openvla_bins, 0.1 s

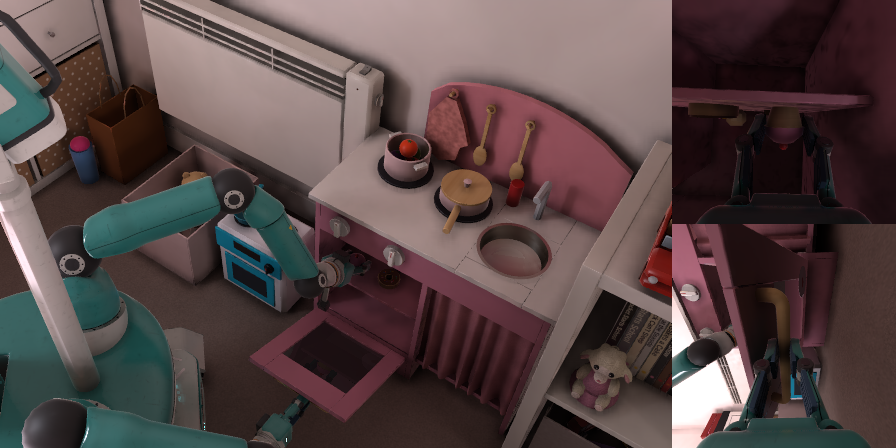R -68 398 1645, 57 -59 57, -3 69 73, 13. L 52 93 1800, 48 -16 86, -82 -43 37, 46. Camera 1625, 3 -69 -73

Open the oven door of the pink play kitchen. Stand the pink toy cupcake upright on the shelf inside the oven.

128 128 128 128 128 128 0 128 128 128 128 128 128 158
